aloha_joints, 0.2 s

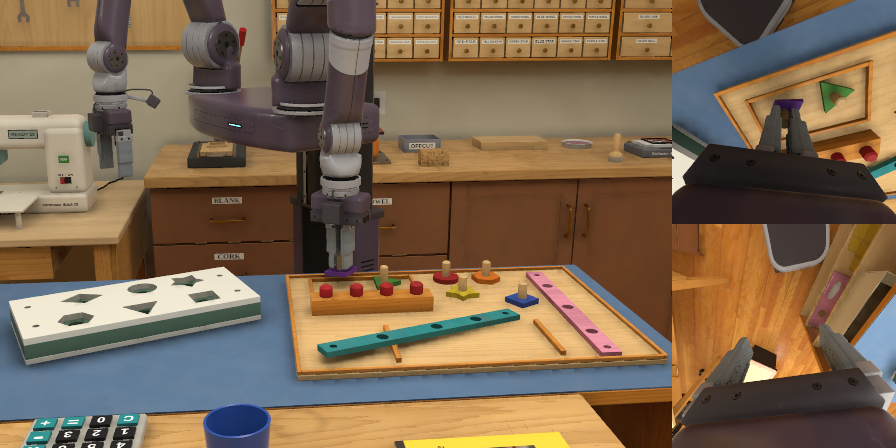R joints -12 13 34 120 0 13 12, 323 -132 167, 0 0 -100, 0 100 0, 94. L joints 72 32 43 122 1 -17 -43, 120 382 57, -1 0 -100, -51 86 0, 13. Torso joints 844. Base. Camera 925 1455 501, -57 -77 -27, -80 60 0
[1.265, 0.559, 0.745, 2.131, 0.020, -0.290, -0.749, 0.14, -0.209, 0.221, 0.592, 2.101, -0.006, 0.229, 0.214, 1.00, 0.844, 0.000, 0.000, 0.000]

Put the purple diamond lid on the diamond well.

[1.188, 0.448, 0.678, 2.202, 0.033, -0.181, -0.680, 0.00, -0.208, 0.222, 0.591, 2.101, -0.004, 0.229, 0.211, 1.00, 0.844, 0.000, 0.000, 0.000]
